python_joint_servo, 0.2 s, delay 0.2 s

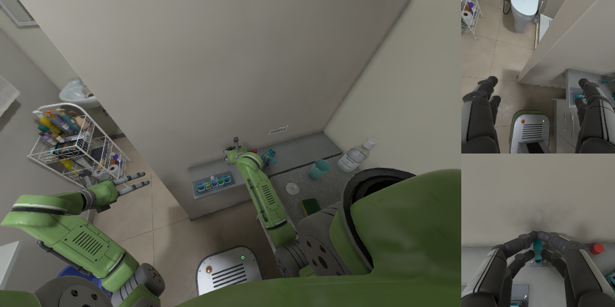R joints -6 -46 72 79 14 -63 111, 564 -158 999, 78 4 -63, 5 -100 -1, 0, tips 19 -6 146, 18 5 146, -18 12 147, -18 -13 147. L joints 33 -16 40 117 150 152 -155, 448 288 1077, 55 -25 -80, 8 -94 34, 126, tips 18 74 147, 18 -74 147, -18 -74 147, -18 74 147. Torso joints 783. Base. Head -16 53. Camera 103 -20 1621, 58 -17 -80, -28 -96 0
right.servo_j([-0.101, -0.802, 1.252, 1.375, 0.251, -1.096, 1.937])
right.gripper.move(0.000)
right.move_thumb(0.019, -0.006, 0.146)
right.move_index(0.018, 0.005, 0.146)
right.move_middle(-0.018, 0.012, 0.147)
right.move_ring(-0.018, -0.013, 0.147)
left.servo_j([0.583, -0.284, 0.693, 2.039, 2.625, 2.647, -2.707])
left.gripper.move(0.126)
left.move_thumb(0.018, 0.074, 0.147)
left.move_index(0.018, -0.074, 0.147)
left.move_middle(-0.018, -0.074, 0.147)
left.move_ring(-0.018, 0.074, 0.147)
torso.move(0.783)
base.move(0.000, 0.000, 0.000)
head.move(-0.280, 0.924)

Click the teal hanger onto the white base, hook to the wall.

right.servo_j([-0.102, -0.810, 1.276, 1.387, 0.263, -1.132, 1.948])
right.move_thumb(0.019, -0.006, 0.145)
right.move_index(0.018, 0.002, 0.144)
right.move_middle(-0.018, 0.004, 0.144)
right.move_ring(-0.018, -0.005, 0.144)
